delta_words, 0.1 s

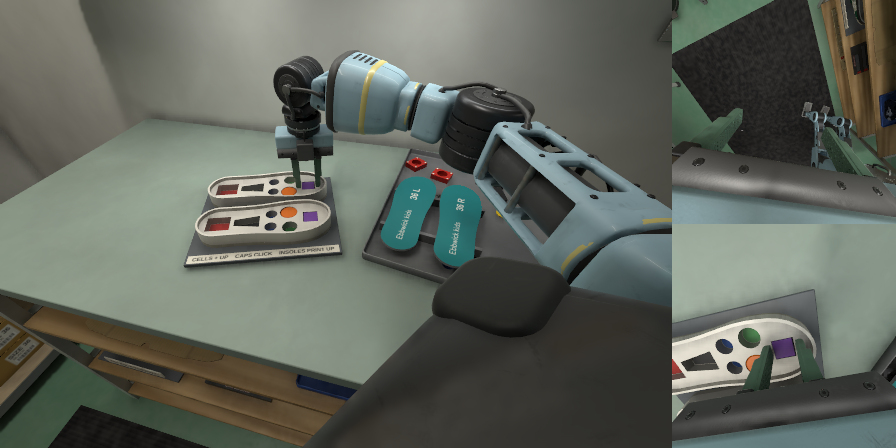R -63 374 532, 0 100 0, 99 0 11, 32. L -514 102 -225, 0 100 0, 75 0 66, 110. Base. Head -41 44. Camera 422, 0 69 72, 100 0 0

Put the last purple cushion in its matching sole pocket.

R up 2 tipaway 0 open 9 L right 0 B500500500
